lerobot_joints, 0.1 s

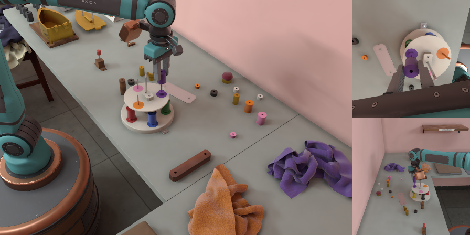R joints 38 -2 101 0 81 -142, 515 -350 175, 0 0 -100, -97 -24 0, 29. Base. Camera 28 -1089 817, 44 58 -69, 82 -58 3
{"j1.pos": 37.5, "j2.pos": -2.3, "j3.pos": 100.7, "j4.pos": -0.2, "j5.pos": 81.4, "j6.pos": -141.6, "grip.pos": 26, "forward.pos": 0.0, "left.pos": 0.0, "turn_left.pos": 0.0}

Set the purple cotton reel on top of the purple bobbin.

{"j1.pos": 37.5, "j2.pos": -2.3, "j3.pos": 101.0, "j4.pos": -0.2, "j5.pos": 81.1, "j6.pos": -141.5, "grip.pos": 17, "forward.pos": 0.0, "left.pos": -0.1, "turn_left.pos": 0.0}
